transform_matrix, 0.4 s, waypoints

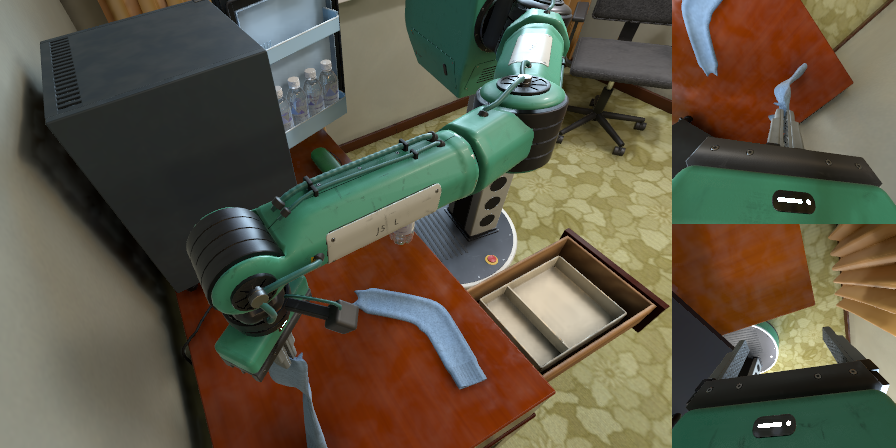R 472 -431 988, 0 0 -100, 0 -100 0, 110. L 696 644 1034, 0 0 -100, 71 71 0, 3. Base. Camera 655 862 1498, -15 -65 -75, -94 32 -9
right matrix: 1.000 0.000 -0.003 0.472 0.000 -1.000 0.001 -0.431 -0.003 -0.001 -1.000 0.988; gripper: 0.110
left matrix: -0.706 0.708 -0.004 0.696 0.708 0.706 0.000 0.644 0.003 -0.003 -1.000 1.034; gripper: 0.003
base: 0.000 0.000 0.000

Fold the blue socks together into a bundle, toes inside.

right matrix: 1.000 0.000 -0.001 0.470 0.000 -1.000 0.001 -0.430 -0.001 -0.001 -1.000 0.989
left matrix: -0.495 0.869 -0.003 0.630 0.869 0.495 0.010 0.667 0.010 0.003 -1.000 1.052; gripper: 0.004
